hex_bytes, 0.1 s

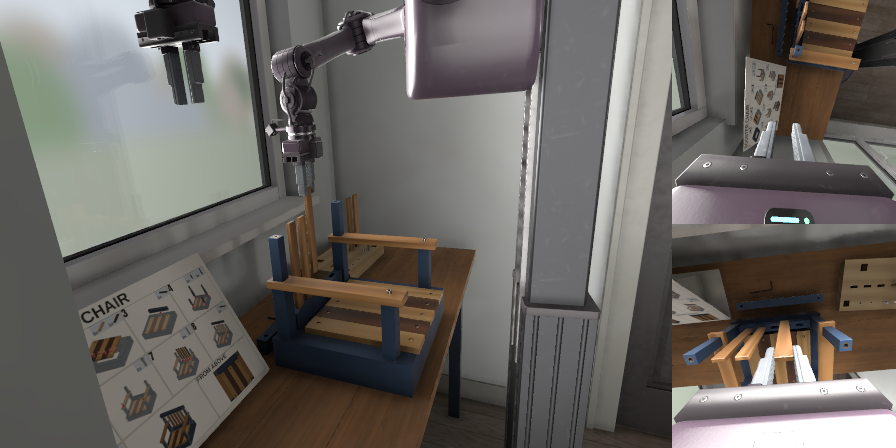R -85 188 945, 0 100 0, 42 0 91, 25. L -226 -31 641, 0 100 0, 93 0 -36, 22. Base. Camera 546, -2 29 96, 100 7 0

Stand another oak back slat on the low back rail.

79C75E82D800800800FFF7F9801801800800800CB9800800800
